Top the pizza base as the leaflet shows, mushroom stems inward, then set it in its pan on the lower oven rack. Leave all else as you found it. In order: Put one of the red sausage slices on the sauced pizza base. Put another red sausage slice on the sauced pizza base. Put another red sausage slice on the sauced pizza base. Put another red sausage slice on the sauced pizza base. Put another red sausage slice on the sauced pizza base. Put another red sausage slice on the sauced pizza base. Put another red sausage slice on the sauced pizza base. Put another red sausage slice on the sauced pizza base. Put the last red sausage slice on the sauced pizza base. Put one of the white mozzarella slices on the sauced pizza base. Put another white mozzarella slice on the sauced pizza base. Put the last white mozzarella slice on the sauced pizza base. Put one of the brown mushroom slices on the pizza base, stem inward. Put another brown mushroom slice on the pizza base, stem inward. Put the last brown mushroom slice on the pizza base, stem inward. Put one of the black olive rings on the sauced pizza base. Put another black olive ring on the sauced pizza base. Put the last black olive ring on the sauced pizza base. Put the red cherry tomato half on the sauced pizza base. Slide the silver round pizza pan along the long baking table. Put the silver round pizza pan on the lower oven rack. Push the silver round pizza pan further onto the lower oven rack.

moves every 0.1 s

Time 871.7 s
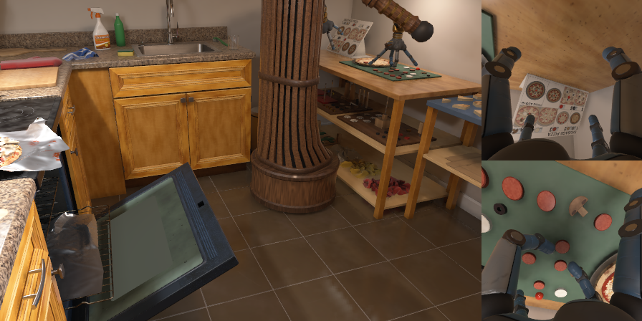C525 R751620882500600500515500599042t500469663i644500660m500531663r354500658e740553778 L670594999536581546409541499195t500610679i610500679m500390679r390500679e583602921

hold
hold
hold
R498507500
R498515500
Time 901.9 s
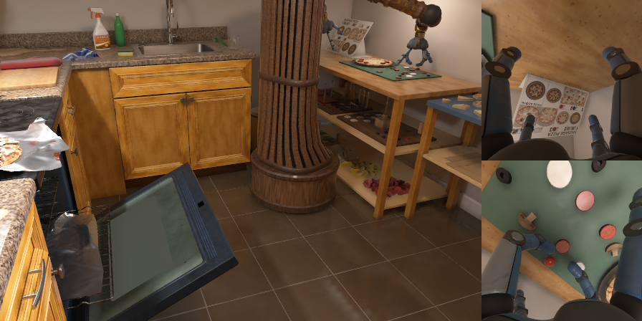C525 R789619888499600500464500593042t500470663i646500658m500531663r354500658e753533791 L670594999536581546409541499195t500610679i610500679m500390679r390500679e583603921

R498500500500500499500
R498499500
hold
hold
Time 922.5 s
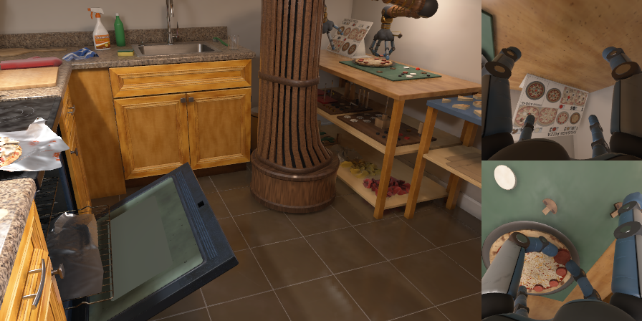C525 R741609916499600499400499503029t500477663i637500665m500525663r363500664e756525814 L670594999536581546409541499195t500610679i610500679m500390679r390500679e583602921

R496501551501496499500
R496502552501496499500
R496504552501496499500e486499551
R497505551502496499500e484497550
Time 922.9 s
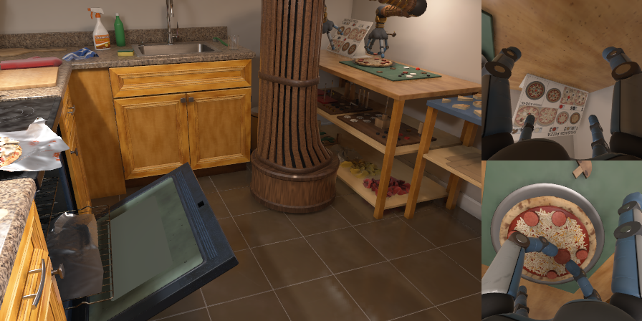C525 R740610939499600498400499497029t500477663i637500665m500525663r363500664e751525837 L670594999536581546409541499195t500610679i610500679m500390679r390500679e583603921

R497507550502496499500
R497509549501497499500
R498512544501497499500
R498514536502497499500
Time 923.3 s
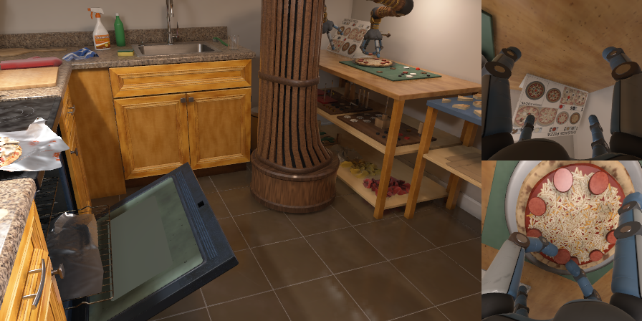C525 R739615961499600498400498492029t500477663i637500665m500525663r363500664e741526859 L670594999536581546409541499195t500610679i610500679m500390679r390500679e583602921

R499517524502497498500
R500517513
R501513504
R502508499t500501499i503500498m500498499
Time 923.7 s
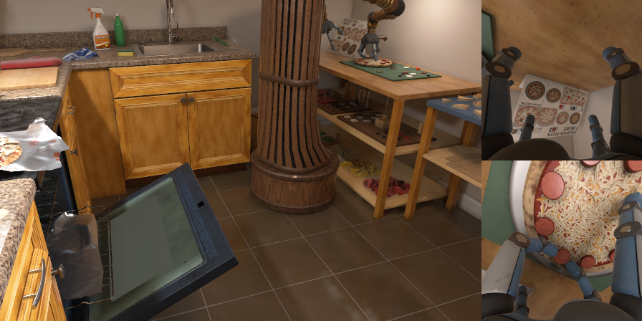C525 R739622969500600499401500489029t500477663i637500665m500525663r363500664e735529867 L670594999536581546409542499195t500610679i610500679m500390679r390500679e583602921

R501505498501500500500i501500499m500499500
Rt500499500i500500499m500501500
Rt500499500i499500501
Rt500498500m500502499
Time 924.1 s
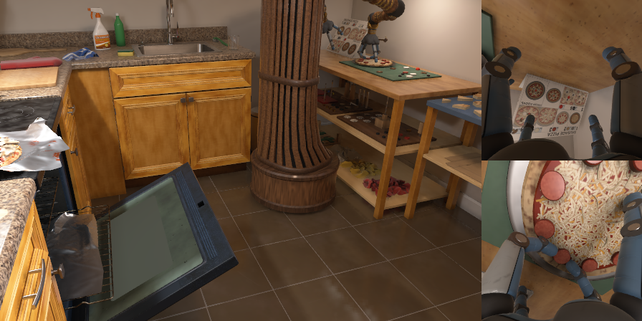C525 R739624969500600500401500489031t500476663i638500664m500526663r363500664e734530867 L670594999536581546409542499195t500610679i610500679m500390679r390500679e583602921

Rt500497500m500503500
Rt500497500i501500499r498500499
Ri505500496r495500496
Rt500499500i506500495r494500495
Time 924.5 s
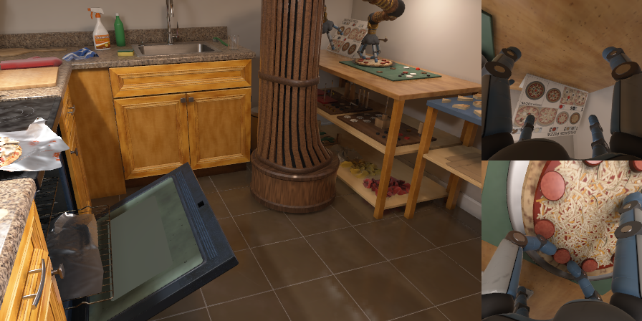C525 R739624969500600500401500489036t500472663i638500665m500528663r360500663e735530867 L670594999536581546409542499195t500610679i610500679m500390679r390500679e583602921

Ri505500496r495500495
Ri505500496r496500496
hold
R500499498i503500497r498500499
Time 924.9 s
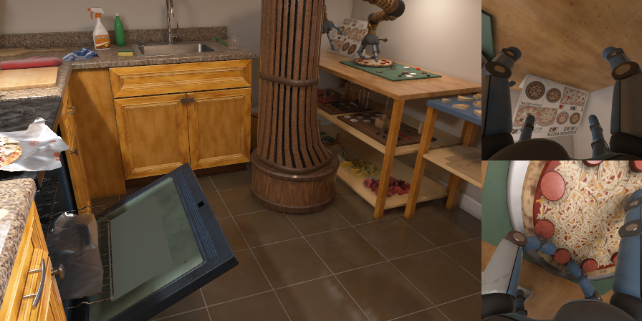C525 R739624969500600500401500489037t500472663i643500660m500528663r355500658e735530867 L670594999536581546409542499195t500610679i610500679m500390679r390500679e583602921

Ri503500497
hold
Ri504500496
hold
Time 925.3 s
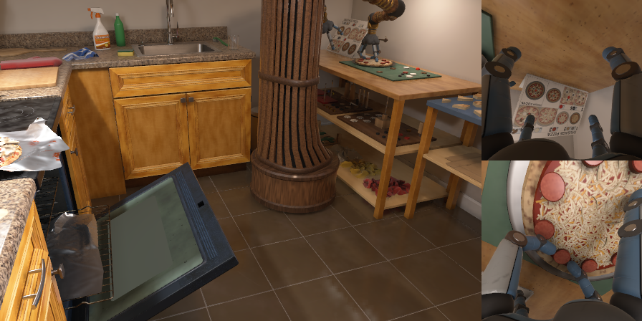C525 R739624969500600500401500489037t500472663i643500660m500528663r354500658e735530867 L670594999536581546409542499195t500610679i610500679m500390679r390500679e583602921

R500495499e499496503
R500487499e501493502
R503480490500498500500t500497500m500502500e509490492
R508475475500496500500e520488476
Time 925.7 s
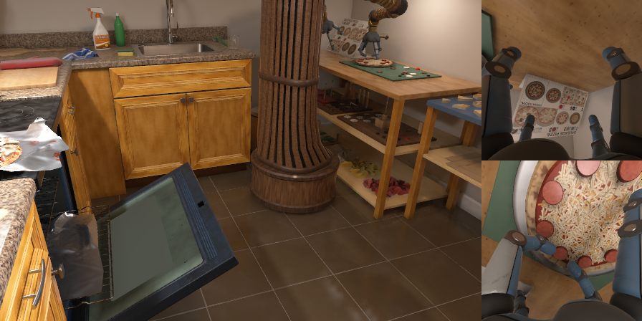C525 R740617966500600500401500487039t500471663i643500660m500529663r354500658e737527865 L670594999536581546409542499195t500610679i610500679m500390679r390500679e583602921

R512476462500495500500
R515484453500494500500
R516490449500493501500
R516494449499494501500e519499455
